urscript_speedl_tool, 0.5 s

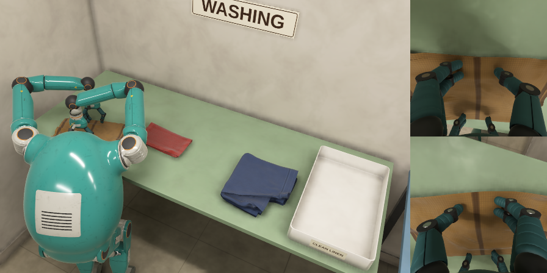R -592 1272 1411, 1 100 0, -98 1 18, 56, tips 0 -37 145, 12 36 147, -12 36 147. L -563 1273 1573, 1 100 -1, 98 -1 -18, 56, tips 0 37 146, 12 -36 147, -12 -36 146. Base. Camera 1297, 2 66 75, 100 -3 0

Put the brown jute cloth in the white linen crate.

speedl(in_tool([0.000, 0.001, 0.019, 0.00, 0.00, 0.00]), a=5) # right
rq_move(142) # right
set_thumb([0.000, 0.000, 0.000]) # right
set_index([0.000, 0.000, 0.000]) # right
set_middle([0.000, 0.000, 0.000]) # right
speedl(in_tool([0.000, 0.000, 0.016, 0.00, 0.00, 0.00]), a=5) # left
rq_move(141) # left
set_thumb([0.000, 0.000, 0.000]) # left
set_index([0.000, 0.000, 0.000]) # left
set_middle([0.000, 0.000, 0.000]) # left
set_base([0.000, 0.000, 0.000])
